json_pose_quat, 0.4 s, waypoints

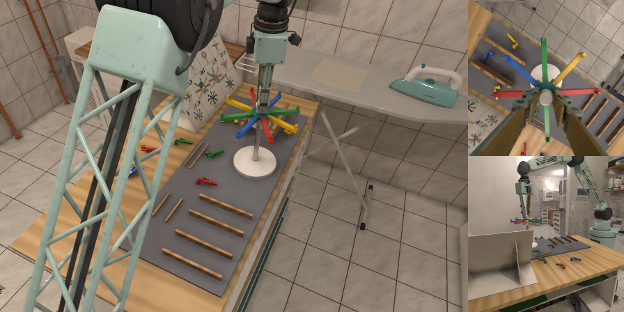R 893 -151 1129, 0 0 -100, -97 -25 0, 32. Base. Camera 70 -247 1726, 68 15 -72, 24 -97 3
{"arm": {"position": [0.893, -0.151, 1.129], "rotation": [0.000, 0.792, -0.611, 0.001], "gripper": 0.032}, "base": [0.000, 0.000, 0.000]}

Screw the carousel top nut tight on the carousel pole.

{"arm": {"rotation": [0.000, 0.556, -0.831, 0.001], "gripper": 0.027}}
